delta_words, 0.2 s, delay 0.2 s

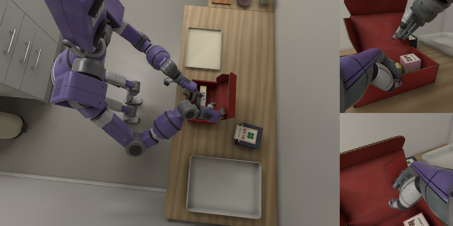R 250 920 218, 47 71 53, 75 0 -66, 28, tips 15 24 124, 21 67 125, 4 68 125, -12 70 121. L 116 999 285, 12 84 -54, -97 22 12, 0, tips 16 -40 123, 24 -52 124, 6 -50 124, -11 -44 57. Base. Camera 1058, 0 98 20, 100 0 0

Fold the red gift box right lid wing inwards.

R left 31 up 1 near 10 ccw 3 open 3t500500500i501503501m500502500r500500500 L down 9 tipleft 1 open 1t502481491i498509496m500508495r500500500 B500500500
